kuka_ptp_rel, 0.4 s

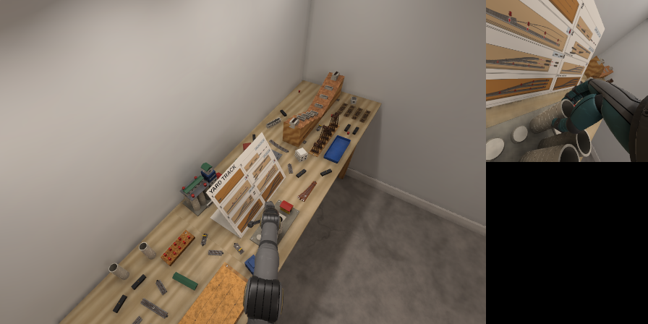R joints 67 36 5 90 -1 12 -3, 340 -505 107, 6 -9 -99, 50 -86 11, 32, tips 14 16 104, 18 60 106, 3 61 105. Torso joints 573. Base. Camera 51 -61 1091, 44 -48 -76, -80 -60 -8

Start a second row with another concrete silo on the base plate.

GRIP(45.8)
SET_thumb({thumb_x -0.1, thumb_y -6.7, thumb_z 0.1})
SET_index({index_x 0.1, index_y 7.7, index_z 0.2})
SET_middle({middle_x -0.1, middle_y 6.4, middle_z 0.1})
